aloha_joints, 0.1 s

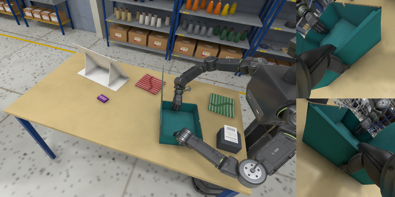R joints 55 46 -73 89 101 -53 -60, 494 -132 27, 3 7 -100, 6 100 8, 5, tips 12 25 105, 17 42 105, 4 43 104, -11 44 102, -24 45 92. L joints 64 40 -82 85 95 -63 -58, 501 138 26, 2 15 -99, 9 98 15, 4, tips 13 -33 103, 18 -49 105, 3 -49 103, -10 -48 102, -23 -47 91. Torso joints 720. Base. Camera 732 633 906, -2 -70 -72, -100 -4 7
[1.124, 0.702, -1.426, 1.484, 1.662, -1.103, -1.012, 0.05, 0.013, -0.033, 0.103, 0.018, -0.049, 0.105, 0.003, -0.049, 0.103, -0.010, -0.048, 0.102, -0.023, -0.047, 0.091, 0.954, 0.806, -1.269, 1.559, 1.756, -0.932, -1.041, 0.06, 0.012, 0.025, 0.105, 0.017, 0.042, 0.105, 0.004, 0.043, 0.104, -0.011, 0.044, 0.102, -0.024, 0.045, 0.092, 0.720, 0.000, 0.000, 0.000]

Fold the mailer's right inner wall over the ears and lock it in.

[1.128, 0.695, -1.437, 1.478, 1.645, -1.108, -0.997, 0.00, 0.019, -0.057, 0.091, 0.016, -0.029, 0.095, 0.004, -0.042, 0.101, -0.009, -0.045, 0.101, -0.023, -0.046, 0.091, 0.914, 0.792, -1.257, 1.500, 1.810, -0.928, -1.108, 0.00, 0.013, 0.040, 0.101, 0.017, 0.037, 0.103, 0.004, 0.041, 0.103, -0.010, 0.042, 0.101, -0.023, 0.045, 0.092, 0.718, 0.000, 0.000, 0.000]
